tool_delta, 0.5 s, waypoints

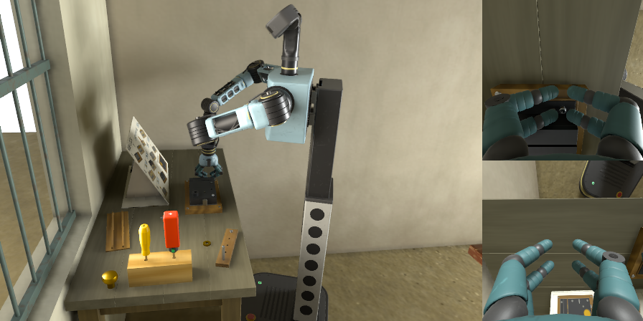R -138 730 1804, -1 100 1, 13 1 -99, 28, tips 19 -22 131, 19 22 131, -19 22 131, -19 -22 131. L -130 801 1601, -1 100 8, 99 0 13, 10, tips 19 13 109, 19 -13 109, -19 -14 109, -19 13 109. Base. Camera 830, 1 40 92, 100 -2 0

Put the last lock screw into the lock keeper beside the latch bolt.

R500500500500500500501t500499500i500500500m500500500r500500500 L445468449501500500501t500500500i500500500m500500500r500500500 B500500500
